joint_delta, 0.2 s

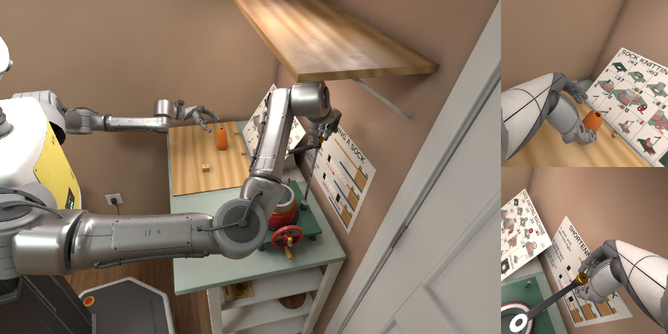R joints 78 32 -46 77 57 -72 25, 826 -55 380, 12 4 -99, 87 48 13, 26, tips 15 29 134, 26 71 135, 6 70 134, -11 44 65. L joints -2 55 -11 108 14 -36 111, 637 485 135, 64 -50 -58, -62 -79 0, 68, tips 12 -9 133, 26 -93 135, 7 -93 135, -11 -43 71. Torso joints 737. Base. Camera 345 -651 898, 30 69 -66, 93 -37 4

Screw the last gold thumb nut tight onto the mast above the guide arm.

R499504525474580527370494t501505500i500501500m501497501r500500507 L500500500499500501500499t500500500i500500500m500500500r500500500 B500500500
